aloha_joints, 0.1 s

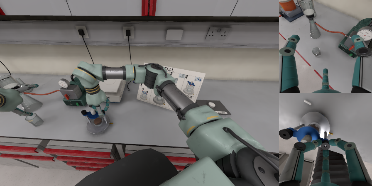R joints 91 9 -84 88 -130 119 -17, 492 22 134, 0 0 -100, -57 -83 0, 23, tips 0 -20 146, 17 9 145, -16 10 146. L joints 93 60 -85 114 -164 91 -15, 626 354 240, 80 19 -58, 48 -78 41, 142, tips 0 82 147, 71 -41 147, -71 -41 147. Torso joints 403. Base. Head -24 40. Camera 104 -33 549, 70 -31 -64, -41 -91 0
[1.630, 1.041, -1.481, 1.994, -2.857, 1.590, -0.267, 1.00, 0.000, 0.082, 0.147, 0.071, -0.041, 0.147, -0.071, -0.041, 0.147, 1.592, 0.158, -1.460, 1.539, -2.261, 2.077, -0.291, 0.16, 0.000, -0.020, 0.146, 0.017, 0.009, 0.145, -0.016, 0.010, 0.146, 0.403, 0.000, 0.000, 0.000, -0.419, 0.697]

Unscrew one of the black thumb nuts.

[1.630, 1.042, -1.481, 1.994, -2.857, 1.590, -0.267, 1.00, 0.000, 0.082, 0.147, 0.071, -0.041, 0.147, -0.071, -0.041, 0.147, 1.629, 0.159, -1.517, 1.537, -2.183, 2.005, -0.652, 0.08, 0.000, -0.015, 0.143, 0.008, 0.005, 0.141, -0.008, 0.004, 0.142, 0.403, 0.000, 0.000, 0.000, -0.418, 0.697]
